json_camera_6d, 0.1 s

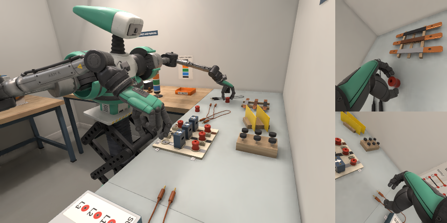R -43 58 485, 6 93 35, 99 0 -17, 38, tips 15 20 124, 23 73 126, 6 74 125, -10 40 66, -21 39 60. L 421 -95 1249, 7 93 36, -96 16 -23, 39, tips 15 -20 124, 24 -74 125, 6 -74 125, -10 -40 66, -21 -39 59. Base. Camera 1216, -6 -93 -36
{"right": {"position": [-0.043, 0.058, 0.485], "rotation": [0.158, -0.358, 0.920, 0.986, 0.002, -0.168], "gripper": 0.038, "thumb": [0.015, 0.020, 0.124], "index": [0.023, 0.073, 0.126], "middle": [0.006, 0.074, 0.125], "ring": [-0.010, 0.040, 0.066], "little": [-0.021, 0.039, 0.060]}, "left": {"position": [0.421, -0.095, 1.249], "rotation": [0.268, 0.333, -0.904, -0.961, 0.159, -0.226], "gripper": 0.039, "thumb": [0.015, -0.020, 0.124], "index": [0.024, -0.074, 0.125], "middle": [0.006, -0.074, 0.125], "ring": [-0.010, -0.040, 0.066], "little": [-0.021, -0.039, 0.059]}, "base": [0.000, 0.000, 0.000]}

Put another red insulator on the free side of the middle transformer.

{"right": {"position": [-0.043, 0.058, 0.485], "rotation": [0.158, -0.358, 0.920, 0.986, 0.002, -0.169], "gripper": 0.038, "thumb": [0.015, 0.020, 0.124], "index": [0.023, 0.073, 0.126], "middle": [0.006, 0.074, 0.125], "ring": [-0.010, 0.040, 0.066], "little": [-0.021, 0.039, 0.060]}, "left": {"position": [0.420, -0.095, 1.249], "rotation": [0.268, 0.333, -0.904, -0.961, 0.159, -0.227], "gripper": 0.037, "thumb": [0.015, -0.022, 0.124], "index": [0.024, -0.071, 0.125], "middle": [0.006, -0.072, 0.125], "ring": [-0.010, -0.040, 0.066], "little": [-0.021, -0.039, 0.059]}, "base": [0.000, 0.000, 0.000]}
